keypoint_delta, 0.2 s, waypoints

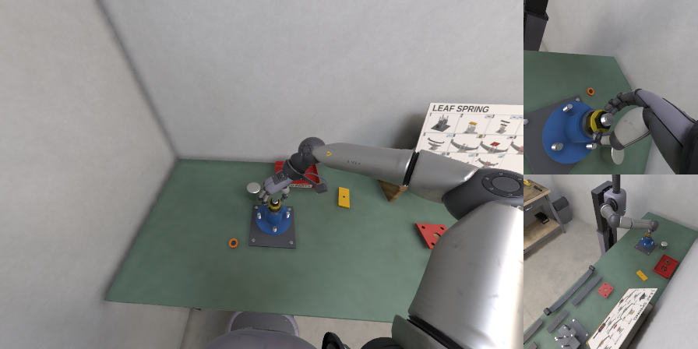R 40 472 303, 2 100 0, -97 2 -26, 39, tips 12 13 104, 20 64 105, 6 66 105, -8 35 51. Base. Head 4 49. Camera 645, 0 75 66, 100 0 0

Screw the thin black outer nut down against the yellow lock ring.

R500500499475500527520499473t500501500i499501500m500500500r500499503 B500500500
